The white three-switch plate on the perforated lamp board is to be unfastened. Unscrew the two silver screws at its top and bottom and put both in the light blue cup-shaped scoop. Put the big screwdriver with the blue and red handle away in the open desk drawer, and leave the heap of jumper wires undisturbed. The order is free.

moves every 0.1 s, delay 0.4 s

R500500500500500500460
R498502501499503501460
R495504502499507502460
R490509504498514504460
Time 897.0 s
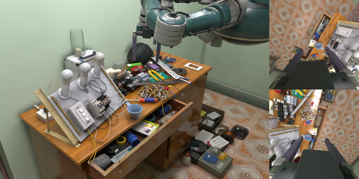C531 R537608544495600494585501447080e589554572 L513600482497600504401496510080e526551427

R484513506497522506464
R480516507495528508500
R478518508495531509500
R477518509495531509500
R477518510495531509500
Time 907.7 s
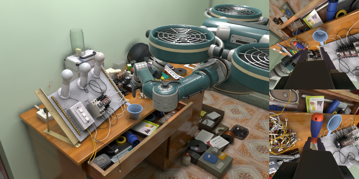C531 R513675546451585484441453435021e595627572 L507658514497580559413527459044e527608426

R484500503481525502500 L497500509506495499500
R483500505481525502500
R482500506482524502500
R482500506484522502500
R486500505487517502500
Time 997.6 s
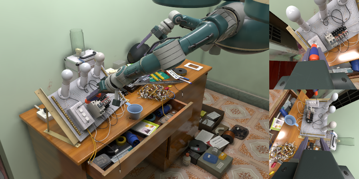C531 R510618552429569486431437535042e604592574 L455643478436567537573537558025e528570427

hold
hold
L499501501516484491500
L499501500532468482500
L499501500540460477500
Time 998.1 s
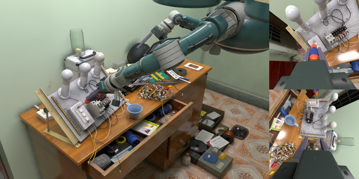C531 R510618552429569485431437535042e604592574 L454644479436567537573537558025e527571428

L499501500541459477500
L499502501542458477500
L499502501542458477500
L499501501541458477500
L499501501541458476500e504507499
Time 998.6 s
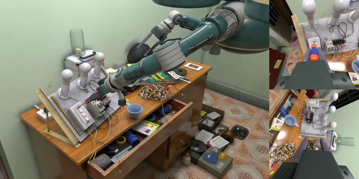C531 R510618552429569485431437535042e604592574 L454644478436567538550498586025e528572427

L499502500542458477500
L499502500541459477500
L499502500541459477500
L499502501541458477500
L500502501541458477500
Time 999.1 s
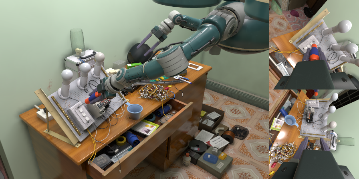C531 R510618552429569485431437535042e604592574 L454644478435566539471431566025e530575426

L500502501542458477500
L500502501542459477500e514526506
L500502501541459477500
L499502502541459476500
L500502502541458476500
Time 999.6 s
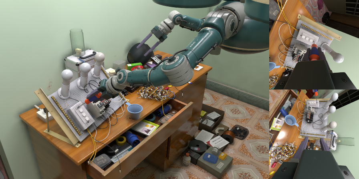C531 R510618552429569485431437535042e604592574 L455644478434564538425440472025e535583425

L500502502542458477500
L500502501541459477500
L499501501542459477500
L499501502541459477500
L499501502541459477500
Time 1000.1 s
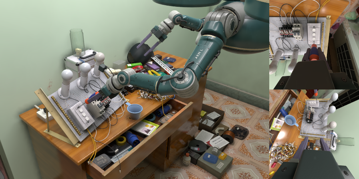C531 R510618552429569486431437535042e604592574 L455644479433565536464514408025e543598430

L499501502542459476500
L499501501542459477500
L499501501542459477500
L498501501542459477500
L498500501542459477500
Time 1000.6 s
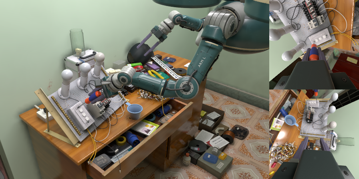C531 R510618552429569486431437535042e604592574 L455644479434566535543572445025e548609444

L498501501541459477500e496500523
L498501501541459477500e496499517
L498501500541459477500
L498501500539461479500
L499501501526474486500
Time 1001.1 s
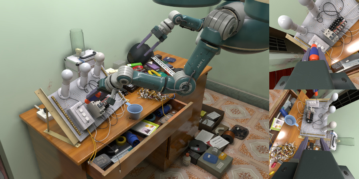C531 R510618552429569486431437535042e604592574 L454643479436567537576549543025e548612459

hold
hold
hold
L501499499
L504497498497503502500
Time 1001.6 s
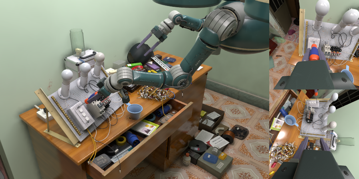C531 R510618552429569486431437535042e604592574 L454644478436567539534479592025e546611469

L504497498484516509500
L502498499469531517500
L500499500461539522500
L500499500460541523500
L500499500460541523500
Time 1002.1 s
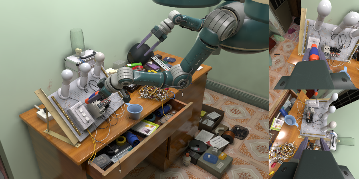C531 R510618552429569486431437535042e604592574 L455643478436567539534479592025e546612469

L500499500460540523500
L500500501460541523500
L500500501460541522500
L500500500460541523500
L501499500460540523500
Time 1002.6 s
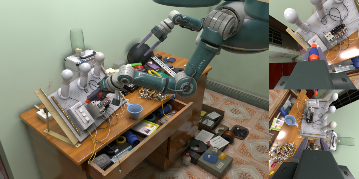C531 R510618552429569485431437535042e604592574 L456643478436567537576548544025e549612455

L501500500459541523500
L500500500459541523500
L500500500460541523500
L500500500460541523500
L500500500460541522500
